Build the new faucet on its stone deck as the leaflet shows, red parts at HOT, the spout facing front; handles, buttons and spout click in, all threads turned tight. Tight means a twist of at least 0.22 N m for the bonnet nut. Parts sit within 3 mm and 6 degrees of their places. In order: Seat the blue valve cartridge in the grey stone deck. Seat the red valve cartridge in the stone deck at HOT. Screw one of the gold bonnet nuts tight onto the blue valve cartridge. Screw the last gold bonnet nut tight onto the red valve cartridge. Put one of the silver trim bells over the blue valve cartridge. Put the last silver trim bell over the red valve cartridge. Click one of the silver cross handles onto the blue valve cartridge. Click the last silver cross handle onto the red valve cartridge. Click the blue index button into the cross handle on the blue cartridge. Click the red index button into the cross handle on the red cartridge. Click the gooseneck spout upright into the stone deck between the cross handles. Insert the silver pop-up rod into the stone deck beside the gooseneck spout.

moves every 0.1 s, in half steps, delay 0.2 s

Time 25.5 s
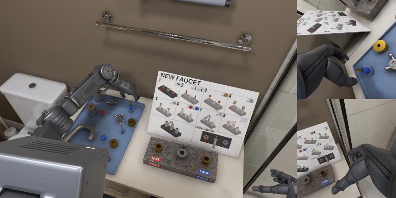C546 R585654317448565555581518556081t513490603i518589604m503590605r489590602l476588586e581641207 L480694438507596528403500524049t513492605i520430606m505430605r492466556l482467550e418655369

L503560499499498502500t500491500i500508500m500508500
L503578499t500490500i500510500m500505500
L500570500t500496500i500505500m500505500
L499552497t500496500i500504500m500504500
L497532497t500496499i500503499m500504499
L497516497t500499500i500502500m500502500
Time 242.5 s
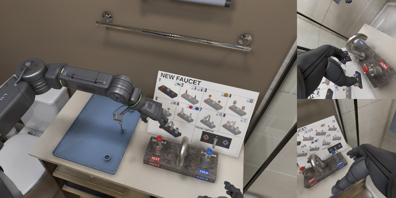C546 R547654309456565561588518544081t513490603i518589604m503590605r489590602l476588586e527640200 L504659374508597523404501528045t513490604i520432605m505432605r492466556l483467550e408617387

L397536583488500503500e401522506
L398548579488500503500
L406560576489500504500
L414576569489500504500
L427592559489498504500
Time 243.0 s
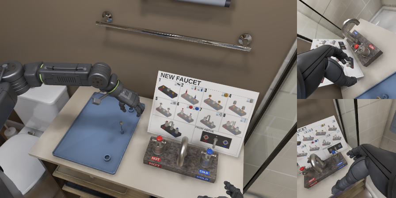C546 R547654309456565561588518544081t513490603i518589604m503590605r489590602l476588586e527640200 L483666392505599515404501529045t513490604i520432605m505432605r492466556l483467550e386622390

L444606545489498504500
L463606529490498502500
L480594515495500502500e503532497
L489570504497500501500
L496540500
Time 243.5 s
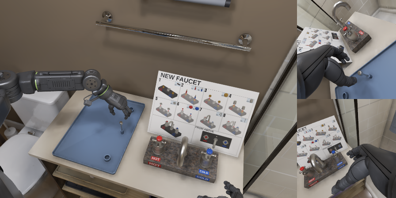C546 R547654309456565561588518544081t513490603i518589604m503590605r489590602l476588586e527640200 L471686402503600507404501528045t513490604i520432605m505432605r492466556l483467550e377631389

hold
hold
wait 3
L501498498
L502498496
hold
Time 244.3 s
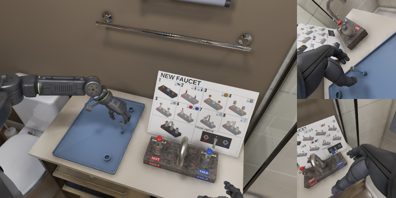C546 R547654309456565561588518544081t513490603i518589604m503590605r489590602l476588586e527640200 L470693403502600506404500528045t513490604i520432605m505432605r492466556l483467550e377634389

hold
hold
Re503512503 L500510500500506500500t500497500i500502500m500503500e508516501
L500520500500512500500t500492500i500508500m500508500
L500526500499512502500t500498500i500501500m500501500r500500499
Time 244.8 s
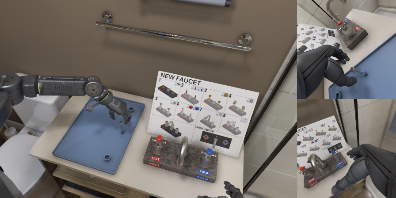C546 R547654309456565561588518544081t513490603i518589604m503590605r489590602l476588586e527640200 L470693403502600506404500528045t513490604i520432605m505432605r492466556l483467550e378634389

L499520502t500493499i499503499m500503499l500500499
L498514499t500497500i500504500m500504500l499500500
L498510499t500496500l499500500
Lt500497500m500505500l500500501
Lt500499500i500501500m500501500l501500500
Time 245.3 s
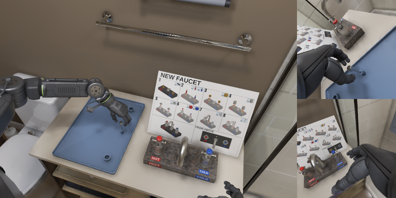C546 R547654309456565561588518544081t513490603i518589604m503590605r489590602l476588586e527641201 L471697403502600506406500534030t513482604i520439605m505439605r492466555l482467550e379637389

L498500499t500494499i499503499m500503499r500500499l501500499
Lt500499500i500502500m500501500r500500501l501500500
Lt500499500m500502500r500500501
Lt500494499i500504500m500504499r500500499l500500499
Lt500497500i500504500m500505500r499500500l499500500
Li500505500r499500500
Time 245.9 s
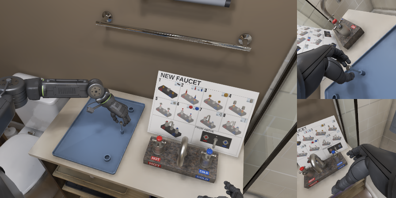C546 R547654309456565561588518544081t513490603i518589604m503590605r489590602l476588586e527641200 L471698403502600506406500534023t513478604i520443605m505443605r492466556l483467550e379638389

Lt500499501i500504500m500504501r500500501l500500501
Lt500498501i500505500m500504500
Lt500497500i500505500m500505500
Lt500496500i500505500m500505500
Lt500495500i500505500m500505500
